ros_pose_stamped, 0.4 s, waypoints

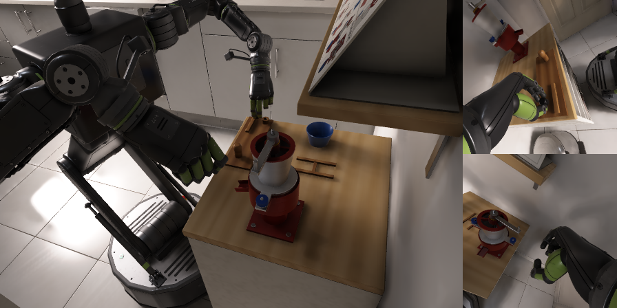R 520 -135 322, -5 16 -99, 96 29 0, 14, tips 18 26 107, 17 68 108, 6 43 74, -10 40 66, -21 39 60. L 291 346 53, 1 -2 -100, -55 83 -2, 12, tips 15 -32 124, 24 -60 126, 6 -58 125, -9 -41 58, -21 -41 52. Base. Camera 817 -362 686, -51 53 -68, 78 61 -10
right_pose: {position: {x: 0.5198, y: -0.1351, z: 0.3224}, orientation: {x: -0.594, y: -0.800, z: -0.051, w: 0.069}}
right_gripper: {position: 0.0143}
right_thumb: {thumb_x: 0.0176, thumb_y: 0.0264, thumb_z: 0.1068}
right_index: {index_x: 0.0171, index_y: 0.0681, index_z: 0.1077}
right_middle: {middle_x: 0.0062, middle_y: 0.0433, middle_z: 0.0739}
right_ring: {ring_x: -0.0096, ring_y: 0.0404, ring_z: 0.0661}
right_little: {little_x: -0.0213, little_y: 0.0389, little_z: 0.0596}
left_pose: {position: {x: 0.2908, y: 0.3458, z: 0.0534}, orientation: {x: -0.289, y: 0.957, z: -0.010, w: 0.004}}
left_gripper: {position: 0.0120}
left_thumb: {thumb_x: 0.0150, thumb_y: -0.0321, thumb_z: 0.1242}
left_index: {index_x: 0.0238, index_y: -0.0600, index_z: 0.1256}
left_middle: {middle_x: 0.0058, middle_y: -0.0582, middle_z: 0.1250}
left_ring: {ring_x: -0.0094, ring_y: -0.0407, ring_z: 0.0575}
left_little: {little_x: -0.0213, little_y: -0.0407, little_z: 0.0518}
base: {forward: 0.0000, left: 0.0000, turn_left: 0.000}

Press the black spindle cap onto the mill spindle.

right_pose: {position: {x: 0.5200, y: -0.1352, z: 0.3223}, orientation: {x: -0.594, y: -0.800, z: -0.051, w: 0.069}}
right_gripper: {position: 0.0147}
right_thumb: {thumb_x: 0.0176, thumb_y: 0.0256, thumb_z: 0.1067}
right_index: {index_x: 0.0171, index_y: 0.0688, index_z: 0.1078}
right_middle: {middle_x: 0.0062, middle_y: 0.0436, middle_z: 0.0733}
right_ring: {ring_x: -0.0096, ring_y: 0.0405, ring_z: 0.0659}
right_little: {little_x: -0.0208, little_y: 0.0387, little_z: 0.0594}
left_pose: {position: {x: 0.3384, y: 0.2922, z: 0.1130}, orientation: {x: -0.379, y: 0.925, z: -0.009, w: 0.003}}
left_gripper: {position: 0.0000}
left_thumb: {thumb_x: 0.0159, thumb_y: -0.0415, thumb_z: 0.1214}
left_index: {index_x: 0.0228, index_y: -0.0531, index_z: 0.1237}
left_middle: {middle_x: 0.0057, middle_y: -0.0552, middle_z: 0.1239}
left_ring: {ring_x: -0.0104, ring_y: -0.0413, ring_z: 0.0568}
left_little: {little_x: -0.0214, little_y: -0.0419, little_z: 0.0506}
base: {forward: 0.0000, left: 0.0000, turn_left: -0.001}
